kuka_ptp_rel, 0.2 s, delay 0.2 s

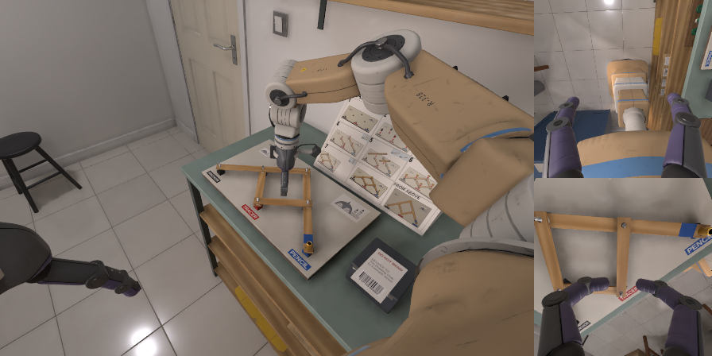R joints 98 39 -125 62 -65 18 -21, 461 -440 116, 0 0 -100, -72 70 0, 34, tips 0 -26 130, 0 25 130. L joints 128 2 -89 104 -81 37 -74, 283 48 350, -1 0 -100, 0 -100 0, 126, tips 0 75 146, 0 -74 147. Torso joints 580. Base. Head -40 42. Camera 81 -56 636, 57 -48 -67, -64 -77 0

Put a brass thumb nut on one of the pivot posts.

R: PTP_REL {A1 0.02, A2 0.02, A3 0.01, A4 0.05, A5 -0.01, A6 -0.03, A7 0.02}
R: GRIP(41.4)
R: SET_thumb({thumb_x 0.0, thumb_y -5.1, thumb_z 6.0})
R: SET_index({index_x 0.0, index_y 5.9, index_z 6.1})
L: PTP_REL {A1 0.00, A2 0.02, A3 0.02, A4 0.05, A5 0.00, A6 -0.01, A7 0.03}
